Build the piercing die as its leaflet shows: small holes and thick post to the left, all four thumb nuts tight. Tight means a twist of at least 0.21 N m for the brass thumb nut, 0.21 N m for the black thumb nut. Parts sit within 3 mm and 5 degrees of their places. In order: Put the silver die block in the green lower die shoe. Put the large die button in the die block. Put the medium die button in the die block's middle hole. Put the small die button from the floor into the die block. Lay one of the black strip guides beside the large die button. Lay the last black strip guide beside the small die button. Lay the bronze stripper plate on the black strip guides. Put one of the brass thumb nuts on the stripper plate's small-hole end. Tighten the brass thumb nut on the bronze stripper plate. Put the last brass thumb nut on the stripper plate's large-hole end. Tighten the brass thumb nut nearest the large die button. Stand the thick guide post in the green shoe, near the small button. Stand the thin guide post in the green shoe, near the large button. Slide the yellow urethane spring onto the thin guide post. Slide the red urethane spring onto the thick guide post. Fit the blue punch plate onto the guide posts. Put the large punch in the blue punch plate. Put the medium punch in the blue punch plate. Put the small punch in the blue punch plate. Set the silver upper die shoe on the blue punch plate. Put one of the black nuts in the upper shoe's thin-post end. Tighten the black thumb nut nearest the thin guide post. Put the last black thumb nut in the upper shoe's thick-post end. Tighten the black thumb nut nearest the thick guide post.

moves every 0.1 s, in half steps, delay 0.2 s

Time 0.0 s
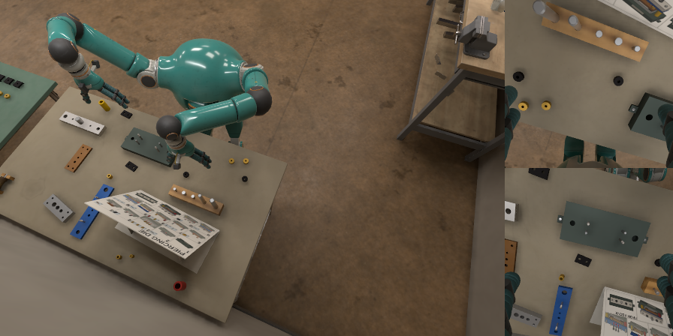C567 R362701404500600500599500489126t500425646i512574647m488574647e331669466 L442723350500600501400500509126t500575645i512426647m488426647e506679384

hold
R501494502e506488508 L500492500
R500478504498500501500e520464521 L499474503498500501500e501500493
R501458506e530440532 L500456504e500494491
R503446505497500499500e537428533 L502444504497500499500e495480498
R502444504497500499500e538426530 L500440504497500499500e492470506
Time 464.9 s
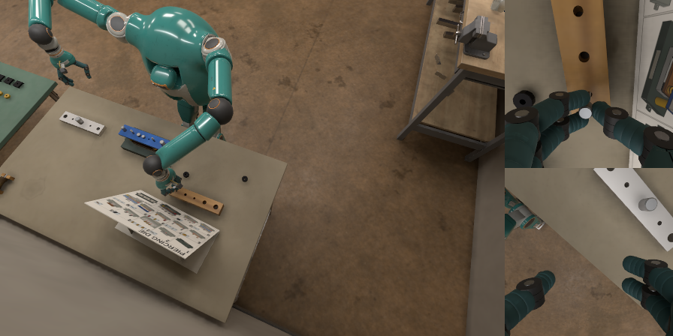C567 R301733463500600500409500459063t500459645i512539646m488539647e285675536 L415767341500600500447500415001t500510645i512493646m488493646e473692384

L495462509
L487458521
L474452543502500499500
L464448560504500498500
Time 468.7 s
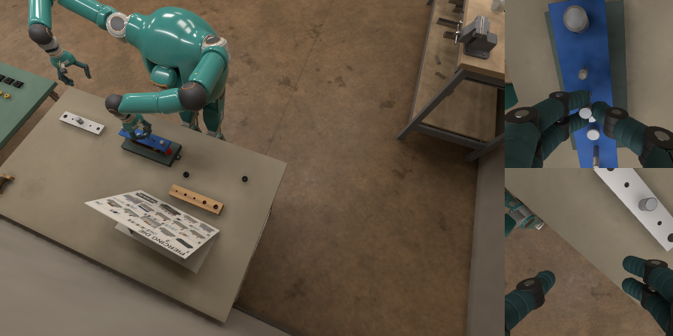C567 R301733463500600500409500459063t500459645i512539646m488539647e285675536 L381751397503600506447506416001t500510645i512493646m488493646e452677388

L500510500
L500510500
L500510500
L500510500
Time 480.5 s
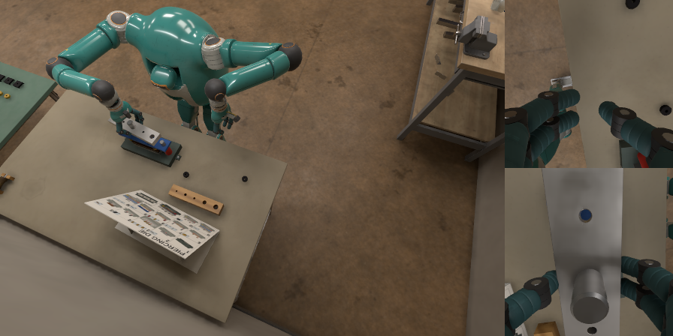C567 R373742401500600500546500589050t500467645i512533646m488533647e310698442 L472733393501600500447501415017t500518646i512484647m488484647e535679432

R504502500500496500500e504502498
R500494500e500496500
Re500498500
hold
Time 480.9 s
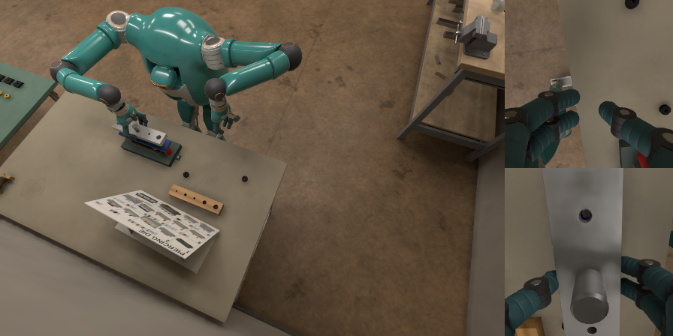C567 R376746400500600499537501593050t500467645i512533646m488533647e313700440 L472733393501600500447501415017t500518646i512484647m488484647e535679433

hold
hold
R500498500503500501500
R500500500503500503500
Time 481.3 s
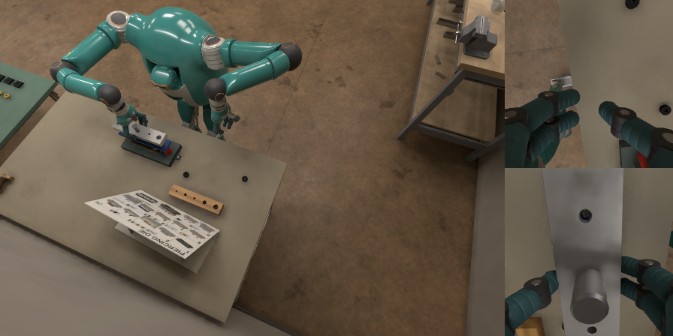C567 R376746400500600499538501593050t500467645i512533646m488533647e313700440 L472733393501600500447501415017t500518646i512484647m488484647e535679432

R500502500
R501504502
R501506502
R501504502
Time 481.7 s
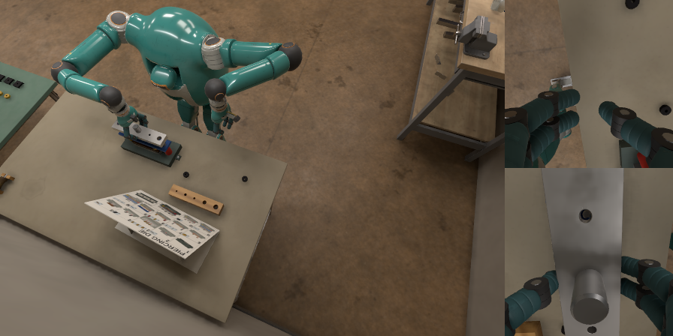C567 R375747400499600501538500593050t500467645i512533646m488533647e313701439 L472733393501600500447501415017t500518646i512484647m488484647e535679432

R502504499
R502504499
R500506500
R501504502
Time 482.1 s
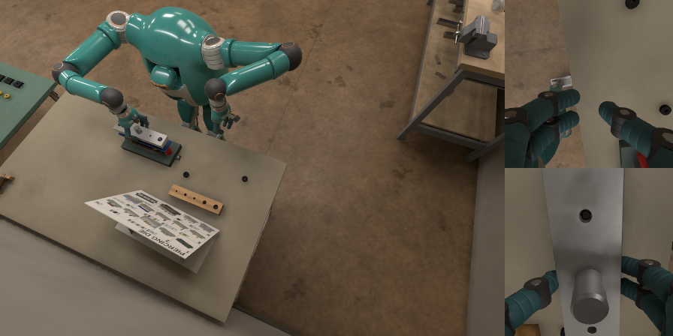C567 R376749400499600501538500593050t500467645i512533646m488533647e313702439 L472733393501600500447501415017t500518646i512484647m488484647e535679432

R501504502
R500504500
R500506500
R500506500
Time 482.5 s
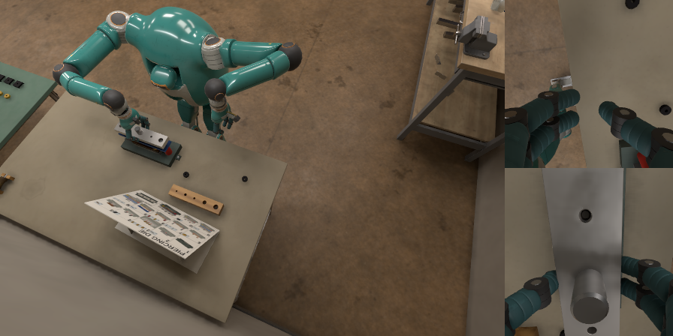C567 R376752400499600501538500593050t500467645i512533646m488533647e313703440 L472733393501600500447501415017t500518646i512484647m488484647e535679432

R501504502
R501504502
R500504500
R500504500
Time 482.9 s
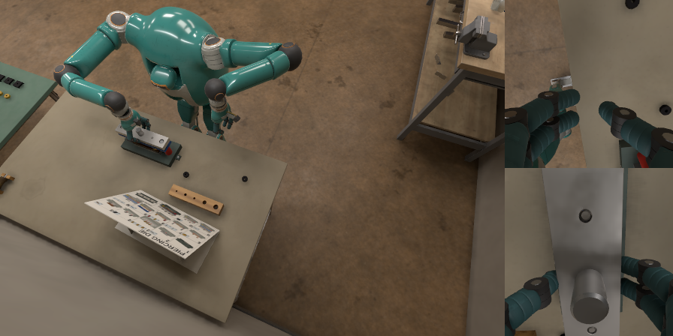C567 R376754400499600501537500593050t500467645i512533646m488533647e313705440 L472733393501600500447501415017t500518646i512484647m488484647e535679432

R500504500
R500504500
hold
hold
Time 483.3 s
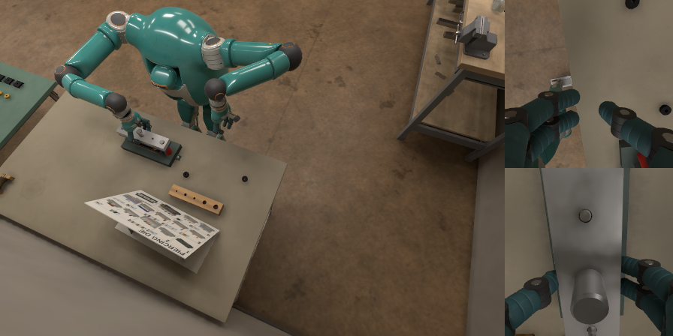C567 R376756400499600501537500593050t500467645i512533646m488533647e313706440 L472733393501600500447501415017t500518646i512484647m488484647e535679432

R500494500
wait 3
R500500500t500518496i500485497m500485497
Rt500503500i500497500m500497500
Rt500499500i500501500m500501500
Rt500498500i500503500m500503500
Rt500497500i500503500m500503500
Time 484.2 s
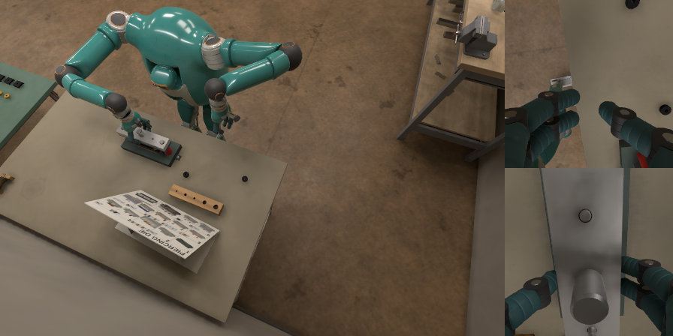C567 R376756400499600500537500593050t500466645i512534647m488533647e313706440 L472733394501600500447501415017t500518646i512484647m488484647e535679433

Rt500496500i500504500m500504500
Rt500496500
hold
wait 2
R500498500
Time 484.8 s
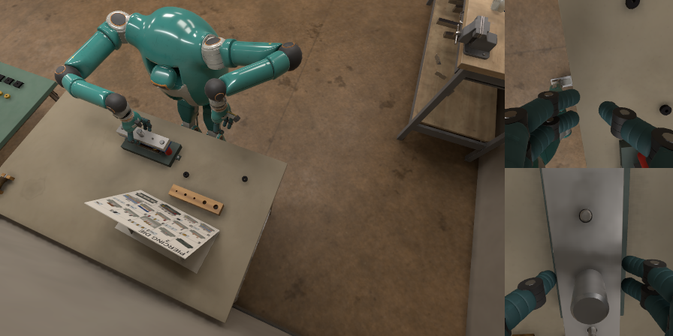C567 R376756400499600501538500593061t500461645i512539647m488539647e313706440 L472733394501600500447501415017t500518646i512484647m488484647e535679432

R500494500
R500488500
R500478500
R500474500
hold
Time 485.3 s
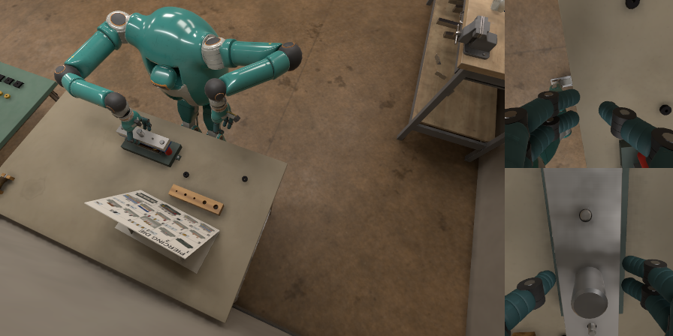C567 R376754400499600501537500593062t500460645i512539647m488539647e313706440 L472733394501600500447501415017t500518646i512484647m488484647e535679432

R500496500
hold
hold
R489486509 L483510490t500506500i500493500m500493500
R474470521 L463522478t500510500i500489500m500489500
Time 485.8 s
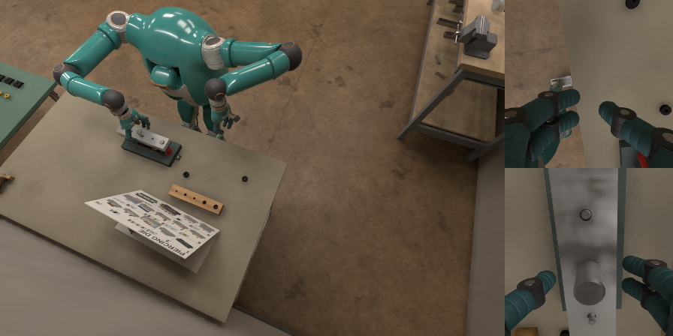C567 R376752400499600501538500593062t500460645i512539647m488539647e313704440 L472733394501600500447501415017t500518646i512484647m488484647e535679432

R451462539e450464536 L443534465i500490500m500490500
R434462555e433454553 L427544454
R426466563e428464566 L420548453
R424470563 L420550453
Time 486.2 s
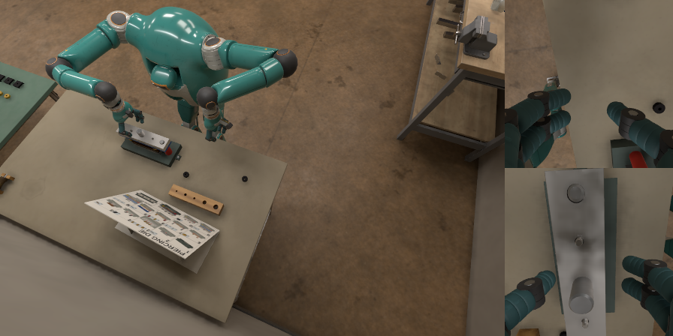C567 R368745406499600500538500593062t500460645i512539647m488539647e307700444 L463739388501600501447501415035t500527646i512474647m488474647e530678424

R423474564 L420550453
R423478564 L422552452
R423478566 L423552454
R423478566 L425554455e423522445
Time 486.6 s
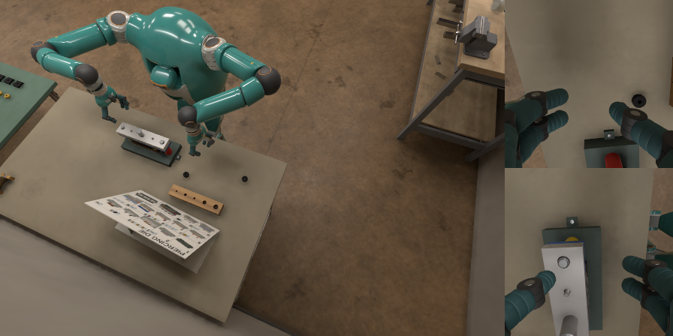C567 R353739419499600500538500593062t500460645i512539647m488539647e292694460 L447749378501600501447501415038t500528646i512473647m488473647e515679405

R423482566 L427558454e422524452
R423484566500500500500 L431560457
R423484564 L448556469
R423486566 L466548481
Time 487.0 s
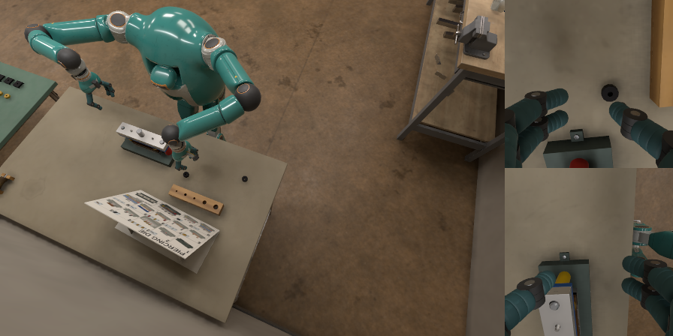C567 R334734435500600500538500593062t500460645i512539647m488539647e280691481 L428763367501600501447501415038t500528646i512473647m488473647e497684393

R423486566 L485524491
R423488566
R423494566
R424498563 L500500500
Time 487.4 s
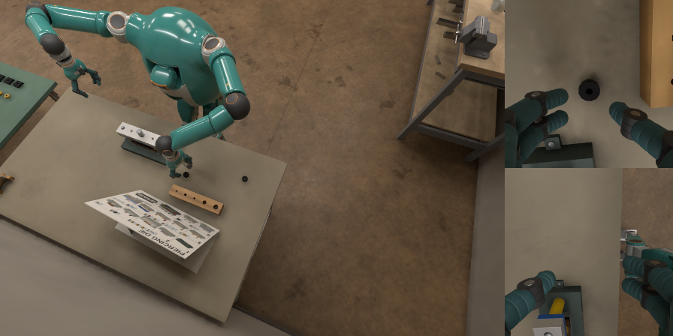C567 R319732448500600500538500593062t500460645i512539647m488539647e276686509 L422771363501600501447501415038t500528646i512473647m488473647e488690388

R437506552
R456514535
R479512517
R493504505
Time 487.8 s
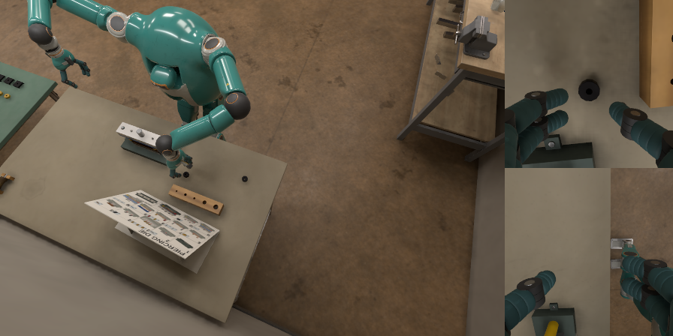C567 R302732462501600500538500593062t500460645i512539647m488539647e283676533 L422771363501600500447501415038t500528646i512473647m488473647e488690388

hold
hold
L500520500
L500542500
L500548500
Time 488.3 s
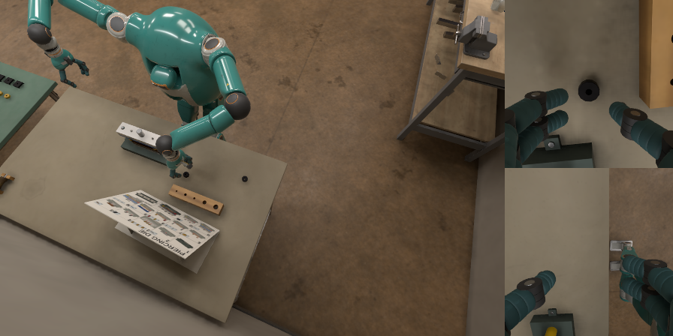C567 R300733463500600500538500593062t500460645i512539647m488539647e285675537 L422771363501600500447501415038t500528646i512473647m488473647e488690388

L500540500
L500528500
L500518500
L500510500
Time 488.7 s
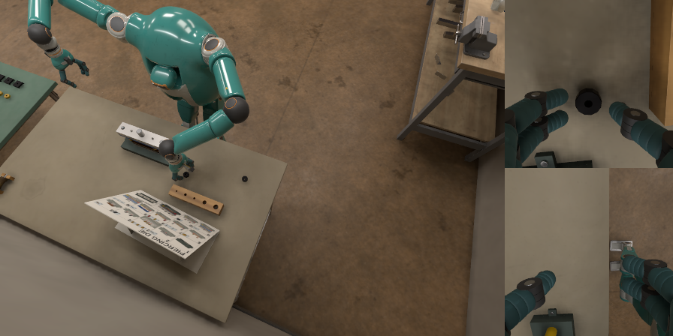C567 R300733463500600500538500593062t500460645i512539647m488539647e285675537 L422780363501600500447501415038t500528646i512473647m488473647e487695387

hold
hold
hold
Lt500494500i500505500m500505500
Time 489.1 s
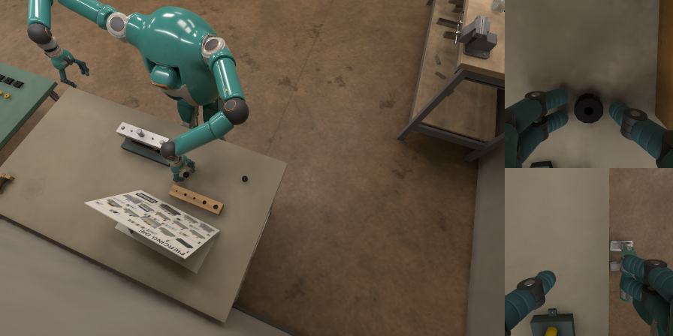C567 R300733463500600500538500593062t500460645i512539647m488539647e285675537 L422783363501600500447501415038t500528646i512473647m488473647e487696387

hold
Li500505500m500505500
Lt500494500i500505500m500505500
Lt500494500i500505500m500505500
Lt500494500i500505500m500505500
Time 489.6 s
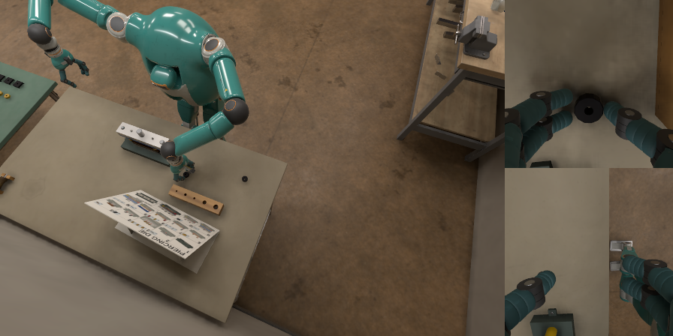C567 R300733463500600500538500593062t500460645i512539647m488539647e285675537 L422783363501600500447501415028t500522646i512478647m488478647e487696387

Lt500497500i500505500m500505500
Lt500497499i500501500m500502500
Lt500494497i500503498m500504498
Lt500492497i500505498m500505498
hold
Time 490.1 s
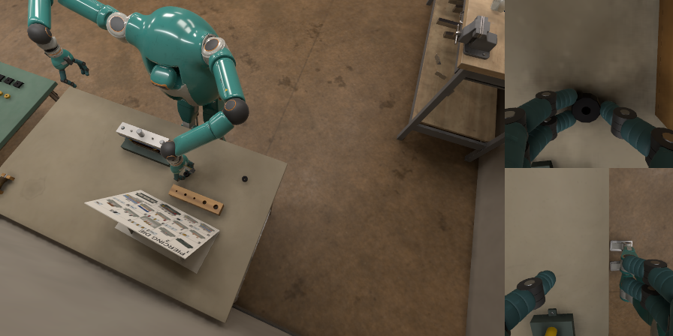C567 R300733463500600500538500593062t500460645i512539647m488539647e285675537 L422783363501600500447501415021t500519646i512481647m488481647e487696387

Lm500506498
hold
hold
L500492500
L500480500
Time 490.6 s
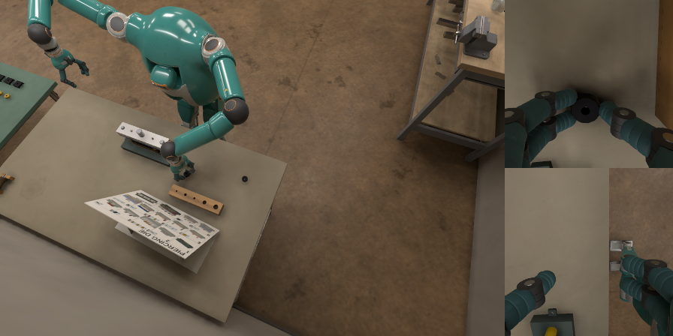C567 R300733463500600500538500593062t500460645i512539647m488539647e285675537 L422783363501600500447501415020t500518646i512481646m488481647e487696387

L497462499500498500500
L491446499500496500500
L471424499500488500500e483460501
L452406500500478500500
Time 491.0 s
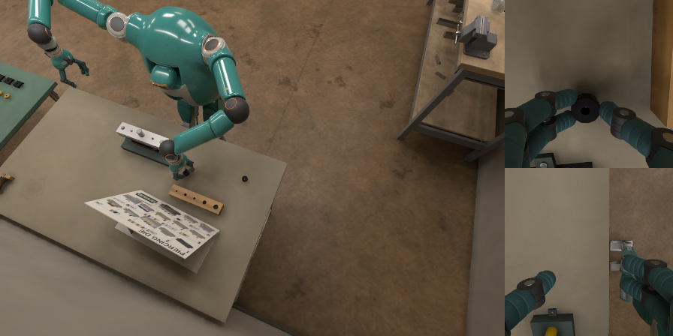C567 R300733463500600500538500593062t500460645i512539647m488539647e285675537 L422778363501600500447501415020t500518646i512481646m488481647e487694387

L434406503500468500500
L422414506500460500500
L412426512502454499500
L406432519502448499500
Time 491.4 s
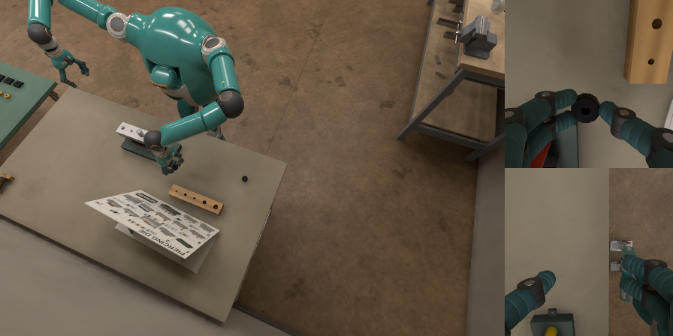C567 R300733463500600500538500593062t500460645i512539647m488539647e285675537 L412760363500600500461500408019t500518646i512481646m488481647e481685387

L405442532500444500500
L406450545500440500500e417464513
L409458559500436500500
L415468572500434500500
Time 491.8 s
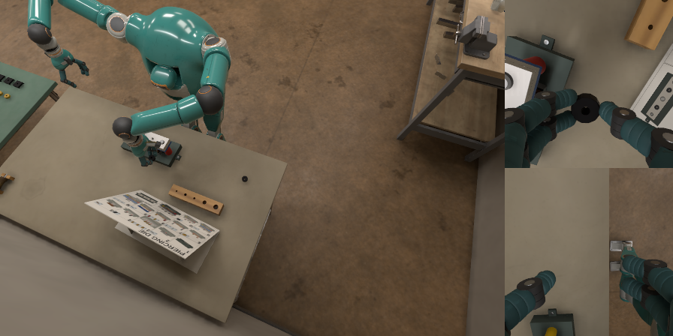C567 R300733463500600500538500593062t500460645i512539647m488539647e285675537 L392745367501600501499501400019t500518646i512481646m488481647e464679387

L426480584501436502500
L437490593501436502500
L446508600501438502500
L456524598500444500500
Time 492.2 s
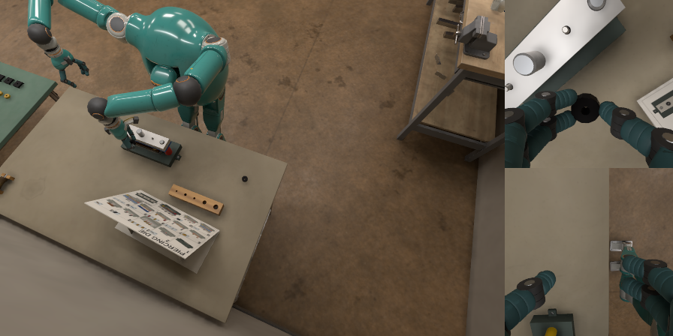C567 R300733463500600500538500593062t500460645i512539647m488539647e285675537 L374738383500600500546500411019t500518646i512481646m488481647e447672391

L474538573500462500500
L487544542501478502500
L494528518503490501500
L500508504
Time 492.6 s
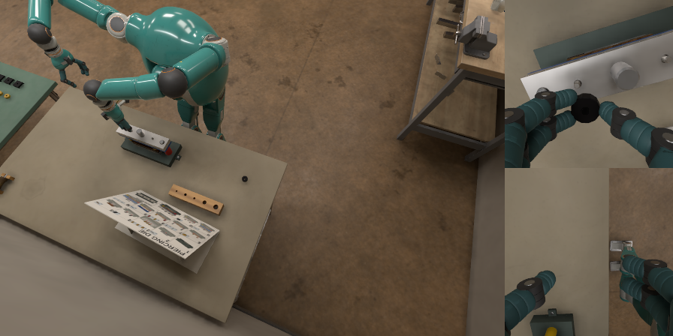C567 R300733463500600500538500593062t500460645i512539647m488539647e285675537 L364742402500600500576499435019t500518646i512481646m488481647e437669396

hold
hold
hold
L501504497
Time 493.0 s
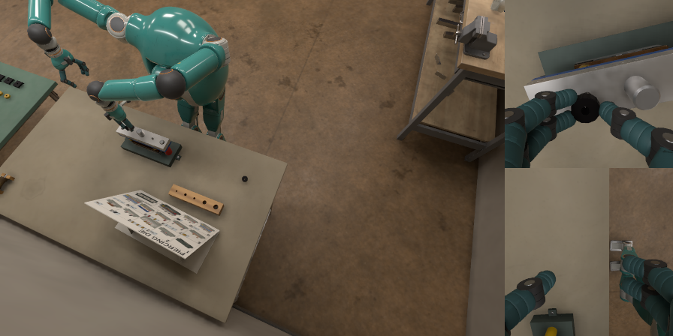C567 R300733463500600500538500593062t500460645i512539647m488539647e285675537 L363746405500600501579500439020t500518646i512481646m488481647e435670396

L501506497501498497500
L502508499
L500510500500500500500
L500512500
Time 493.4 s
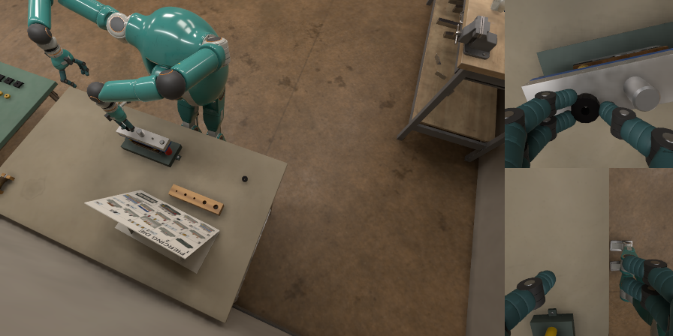C567 R300733463500600500538500593062t500460645i512539647m488539647e285675537 L363747404501600501580500439020t500518646i512481646m488481647e435670396

L500512500
L500510500
L500510500
hold
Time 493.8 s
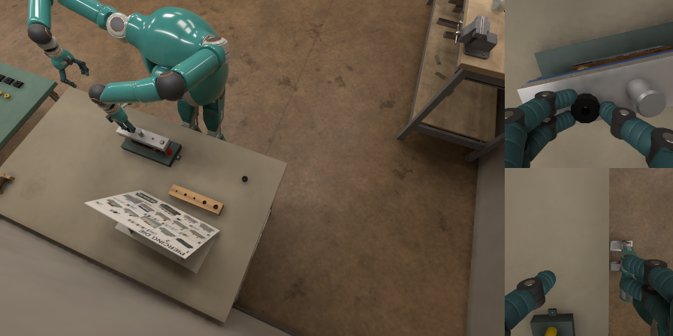C567 R300733463500600500538500593062t500460645i512539647m488539647e285675537 L363749405501600501579500439019t500518646i512481646m488481647e435672395

L500500500
hold
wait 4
L499500498500548500500
L499500498499596498500t500492497i500507498m500508498
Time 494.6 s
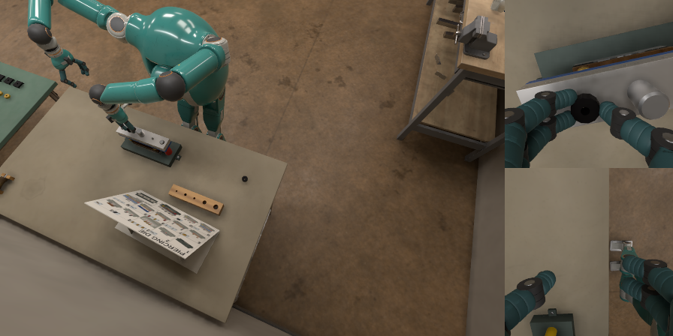C567 R300733463500600500538500593062t500460645i512539647m488539647e285675537 L363750405501600501579500439019t500518646i512481647m488481646e435672395

L499502498499612498500t500491497i500508498
L497500499498612501500
L498500501498614501500
L500500500500614500500
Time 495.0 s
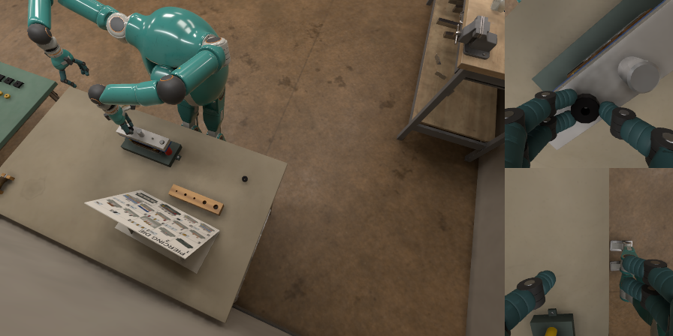C567 R300733463500600500538500593062t500460645i512539647m488539647e285675537 L363750404502600501534500406019t500518646i512481647m488481646e434675394

L498502501499614498500
L498502501497614499500
L499500503500614500500
L501500502500614500500e503512497
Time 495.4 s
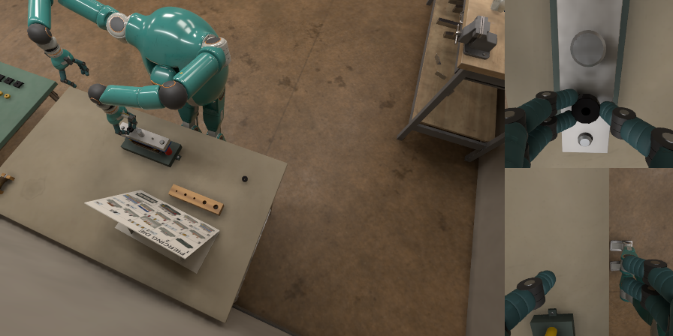C567 R300733463500600500538500593062t500460645i512539647m488539647e285675537 L362750404501600499451500413019t500518646i512482647m488481647e434680392

L501502502500614500500
L501502502498614501500
L501502502498614501500
L501500502500612500500
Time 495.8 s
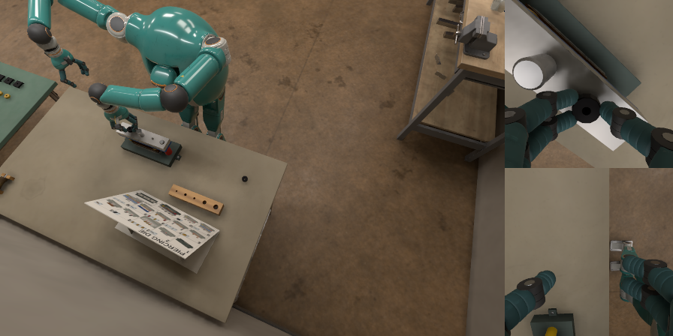C567 R300733463500600500538500593062t500460645i512539647m488539647e285675537 L362750405500600499405500470019t500518646i512482647m488482646e435683391

L503500503499614498500
L503502503497614499500
L503502501500614500500
L503500501500614500500
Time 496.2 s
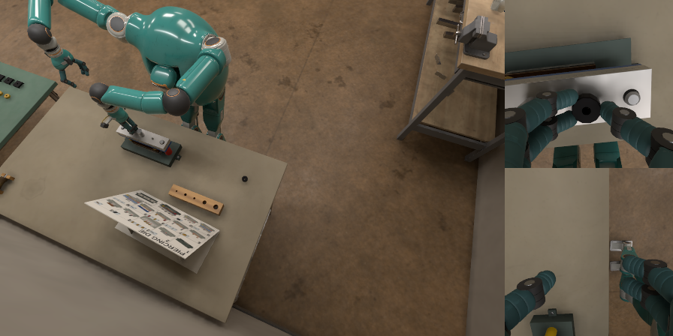C567 R300733463500600500538500593062t500460645i512539647m488539647e285675537 L362750405499600499421500561019t500518646i512482647m488482646e436687390

L504500500500614500500e505506496
L504502500500614500500
L504500498500612500500
L504500498498614501500
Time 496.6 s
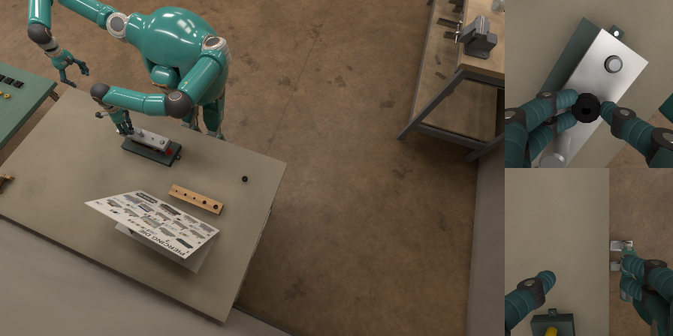C567 R300733463500600500538500593062t500460645i512539647m488539647e285675537 L363750406498600500496500600019t500518646i512482647m488482646e436689389

L504502498498614501500
L503502497499614498500
L501500497499612498500
L501500497500604500500
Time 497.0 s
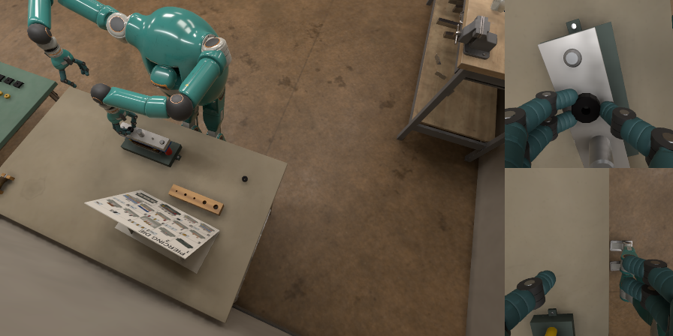C567 R300733463500600500538500593062t500460645i512539647m488539647e285675537 L363750406498600501565500576019t500518646i512482647m488482647e437692389

L501502497500566500500
L502502499500524500500
hold
hold
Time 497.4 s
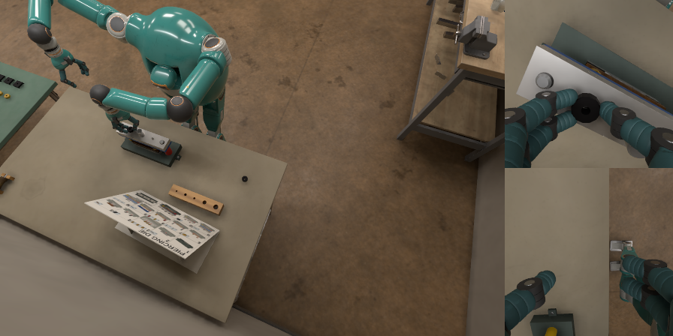C567 R300733463500600500538500593062t500460645i512539647m488539647e285675537 L363750405500600502600500505019t500518646i512482647m488482647e436694389

L497502499t500493497i500506498m500505498
L496502500t500498499i500502499m500502499
L496502502497498499500t500501500i500499500m500499500
L496500502495490498500t500502500i500497500m500497500
